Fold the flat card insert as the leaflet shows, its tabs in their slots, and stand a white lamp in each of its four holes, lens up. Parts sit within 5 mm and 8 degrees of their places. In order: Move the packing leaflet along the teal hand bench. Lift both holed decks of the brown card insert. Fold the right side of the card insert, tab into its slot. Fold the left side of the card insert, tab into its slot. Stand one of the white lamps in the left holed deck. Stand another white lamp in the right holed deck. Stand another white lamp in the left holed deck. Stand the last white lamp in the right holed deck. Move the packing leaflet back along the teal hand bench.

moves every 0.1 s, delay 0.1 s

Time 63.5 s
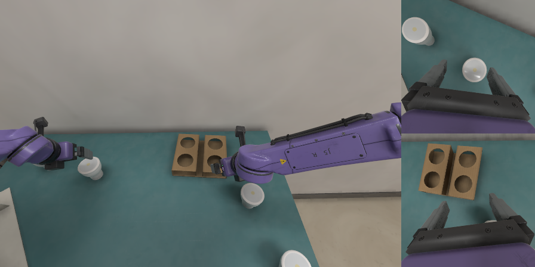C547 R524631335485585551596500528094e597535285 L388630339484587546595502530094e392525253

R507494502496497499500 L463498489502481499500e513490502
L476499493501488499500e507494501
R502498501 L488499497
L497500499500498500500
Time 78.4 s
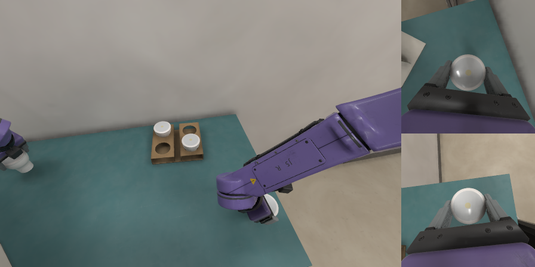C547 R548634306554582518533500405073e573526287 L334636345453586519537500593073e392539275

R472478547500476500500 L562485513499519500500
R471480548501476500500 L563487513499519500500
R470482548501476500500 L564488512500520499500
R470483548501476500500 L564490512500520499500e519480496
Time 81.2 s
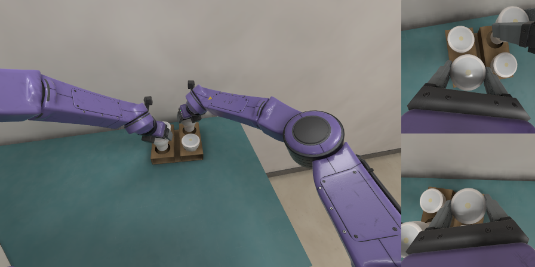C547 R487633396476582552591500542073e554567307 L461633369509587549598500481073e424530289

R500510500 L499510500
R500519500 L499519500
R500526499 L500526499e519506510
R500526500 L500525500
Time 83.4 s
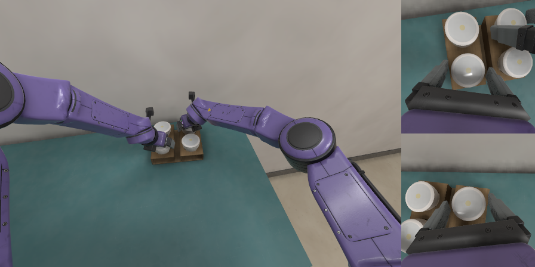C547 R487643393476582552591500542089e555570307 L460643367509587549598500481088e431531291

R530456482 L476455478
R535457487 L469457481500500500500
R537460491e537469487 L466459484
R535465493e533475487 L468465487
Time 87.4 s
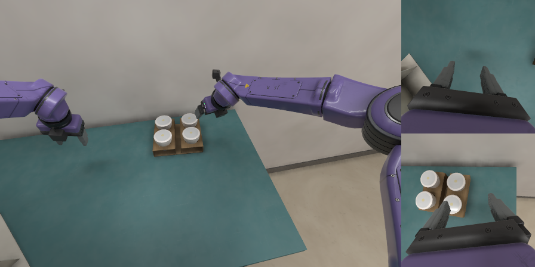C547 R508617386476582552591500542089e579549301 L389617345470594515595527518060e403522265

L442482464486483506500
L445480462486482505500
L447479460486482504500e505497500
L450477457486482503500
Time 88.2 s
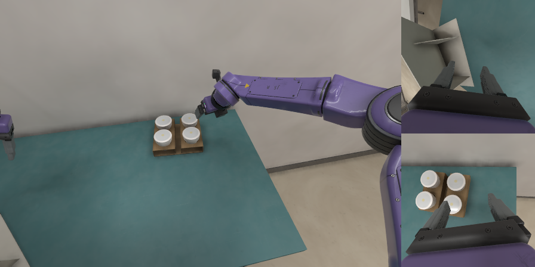C547 R508617386476582552591500542089e579549301 L353603318467590471579543544060e403521263

L468475452489479499500
L472476453490479498500
L477479454491479496500
L480482456493478496500
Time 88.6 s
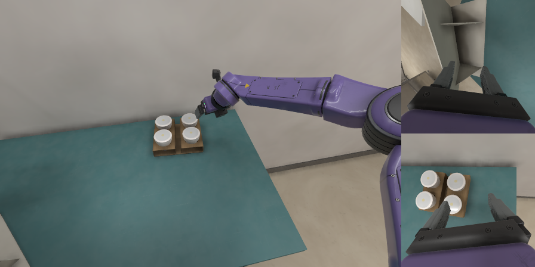C547 R508617386476582552591500542089e579549301 L343595302478586454568548556060e402521263

L484486458495478495500
L487490463497479496500e493505500
L492494474498486497500e495503501
hold
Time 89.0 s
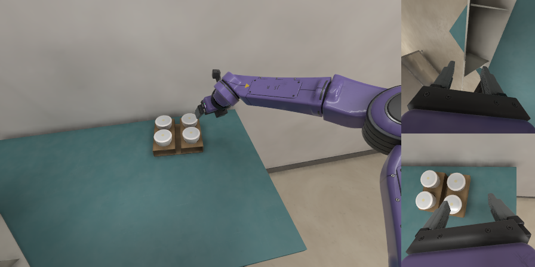C547 R508617386476582552591500542089e579549301 L338591288495584446555547569060e399523262

hold
L501499500499499500500
hold
hold
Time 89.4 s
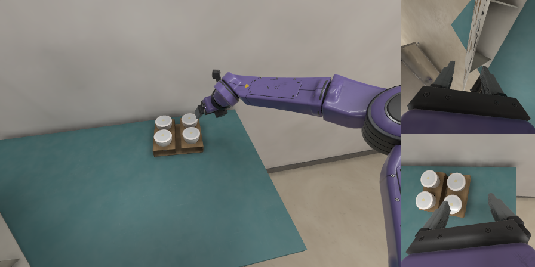C547 R508617386476582552591500542089e579549301 L337590286498584445552548571060e399523262

hold
L500511493500500500490e503499500
L500521486500500500484e505498503
L500528481e506498504
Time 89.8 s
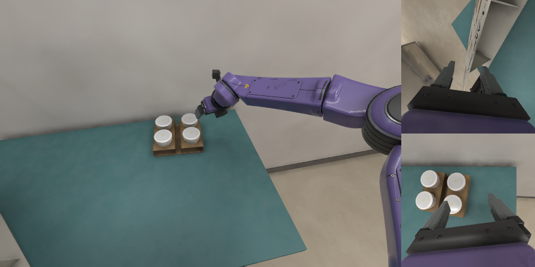C547 R508617386476582552591500542089e579549301 L337592285498583445552548571044e400523263

L499527482500500500496e506498505
L499522485e503499502
L499516489501500500496
L500510493
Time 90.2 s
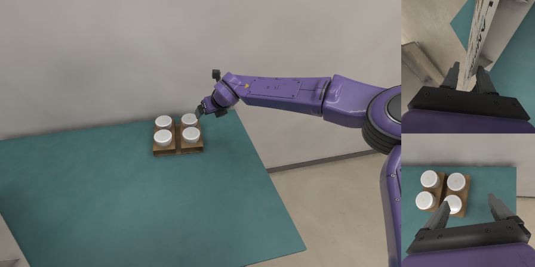C547 R508617386476582552591500542089e579549301 L337600280498583445552548571040e401523264

L500506496
L500502498
hold
hold
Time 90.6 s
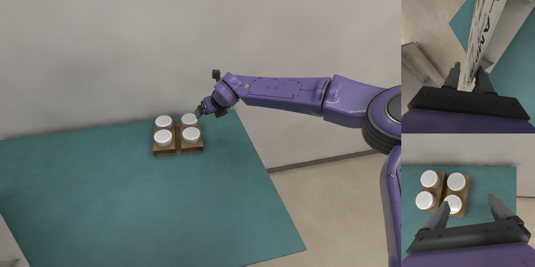C547 R508617386476582552591500542089e579549301 L337603278498584445552547571036e400523263

L500500500500500500464
hold
hold
hold
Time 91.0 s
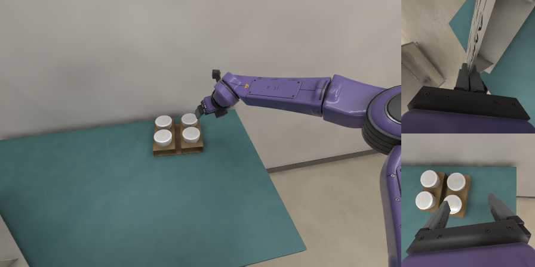C547 R508617386476582552591500542089e579549301 L337603278498584445552547571007e400523263

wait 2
L500493500
L501487500e509496505
L506481504e517494510
L514479509499500501500
L527483519
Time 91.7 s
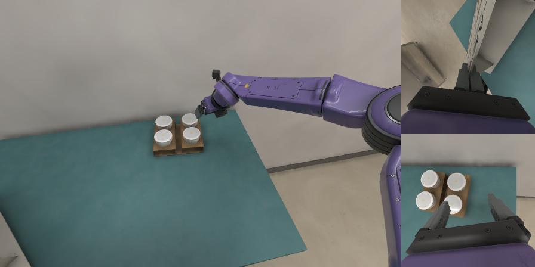C547 R508617386476582552591500542089e579549301 L338599279499584446553547571007e403522264

L539490528499499501500
L548497534500497501500
L552499537500496500500e525495514
L555500537500494500500e526497515
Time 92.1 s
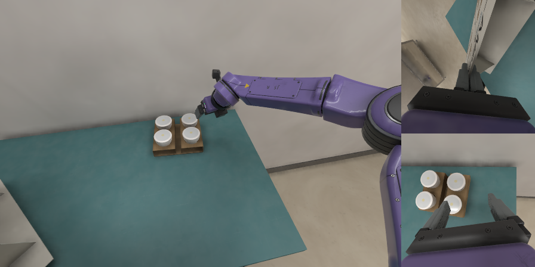C547 R508617386476582552591500542089e579549301 L353596290499584445550548572007e412518269

L556499537500493500500e526498516
L558499535500491500500e525499514
L560499534500490500500e522499511
L561499531500488500500e519499507
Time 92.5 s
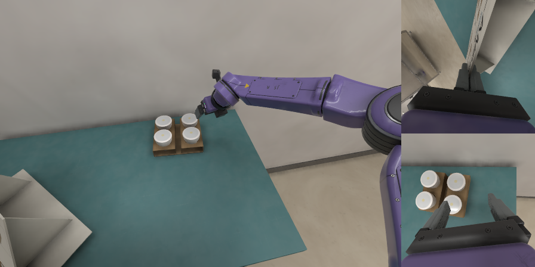C547 R508617386476582552591500542089e579549300 L372596302505584445543548577007e421518273

L562499528500486500500
L563499524500483500500
L565499520500482500500
L564499516499480500500e525496502
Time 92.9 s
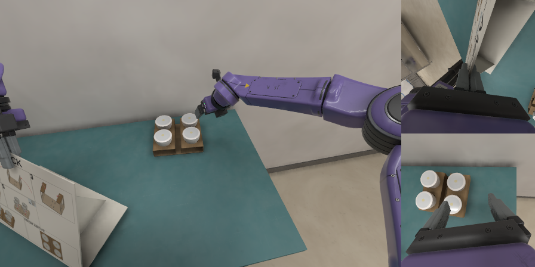C547 R508617386476582552591500542089e579549300 L390596310513584447531548582007e425517275

L561498512499480500500e526496500
L556498508500479500500e526495498
L553499505500479500500e526494494
L549499502500479500500e527494492
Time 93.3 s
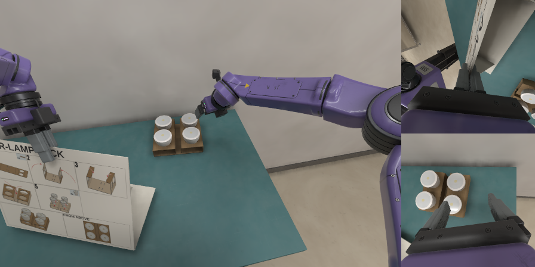C547 R508617386476582552591500542089e579549300 L412596315526584452507548588007e436515274

L547499499500479500500e521493489
L544499498500480500500e499488478
L543498497500480500500e473485468
L541498495499480499500e454486463
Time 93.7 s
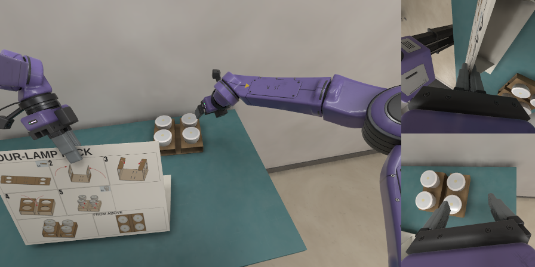C547 R508617386476582552591500542089e578549300 L428596314536584460486547587007e438512268

L538498494500480499500e447491463
L533502495500482498500e450497470
L528506496500485499500e457502478
L519511498500490499500e468505490
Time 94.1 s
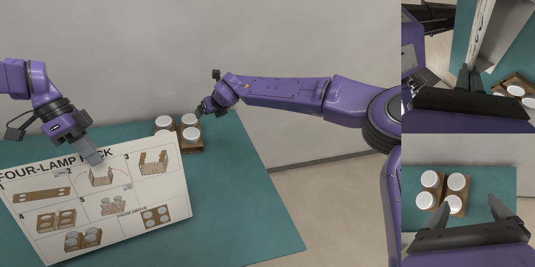C547 R508617386476582552591500542089e579549301 L439597313544584468469547582007e427509259

L510513499500495499500e478506498
L503513500e485506503
L500511499e488506504
hold
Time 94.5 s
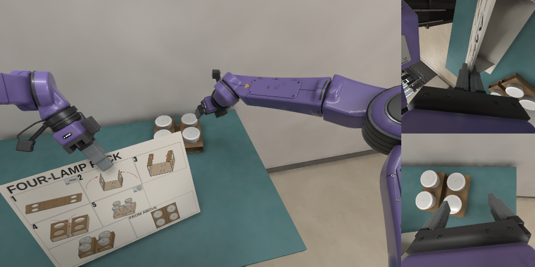C547 R508617386476582552591500542089e579549300 L442602313547584471464547580007e416511257

L500502499
hold
hold
L500501500500500500540
L500501500500500500540
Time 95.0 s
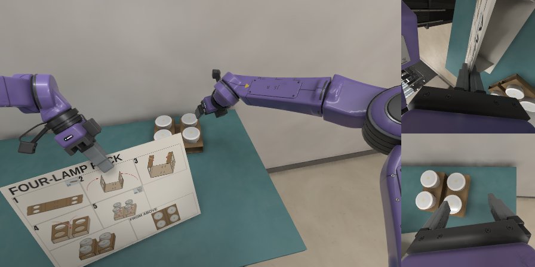C547 R508617386476582552591500542089e579549301 L442602313547584471464548580013e415512257

L500501500500500500522
hold
hold
hold
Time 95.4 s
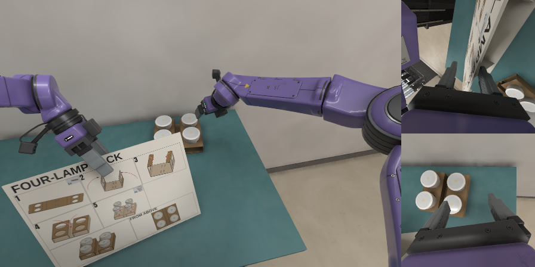C547 R508617386476582552591500542089e579549301 L442603313547584471464548580050e415512258

L498495501e495501498
L494488503e488503495
L489479507
L483471510e501498495
L481464512e519492499
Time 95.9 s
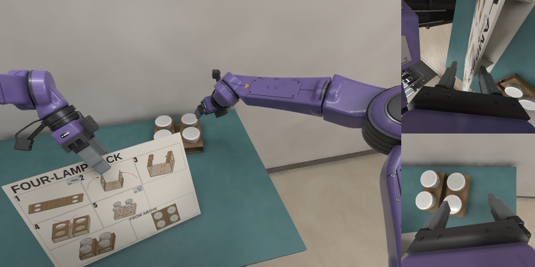C547 R508617386476582552591500542089e579549301 L440598314547584471464548580050e413513256

L482459512e530489501
L487459509e532490501
L491462507e528493501
L495472504e521495501
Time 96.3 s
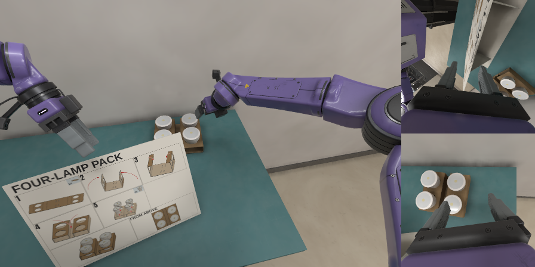C547 R508617386476582552591500542089e579549301 L434585318547584471464547580050e422509256

L497484502e512498501
hold
hold
hold
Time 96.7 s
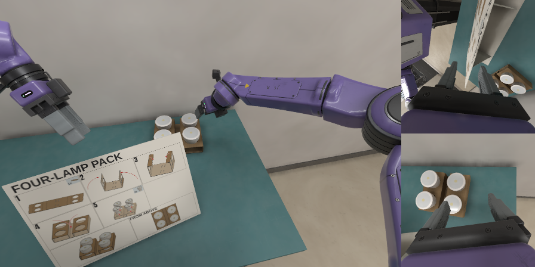C547 R508617386476582552591500542089e579549301 L433579319547584471464548580050e425509256

hold
hold
hold
hold
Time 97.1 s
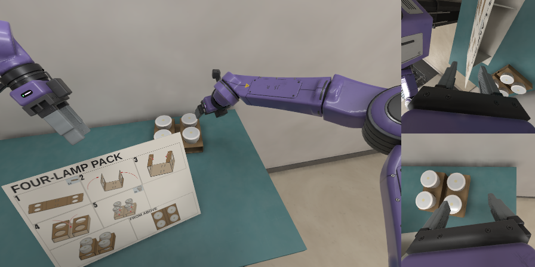C547 R508617386476582552591500542089e579549301 L433579319547584471464548580050e425509256

hold
hold
hold
hold
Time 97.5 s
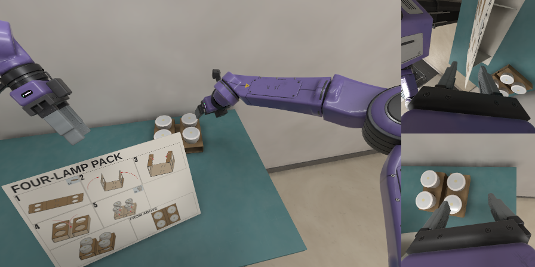C547 R508617386476582552591500542089e579549301 L433579318547584471464548580050e425509256

done
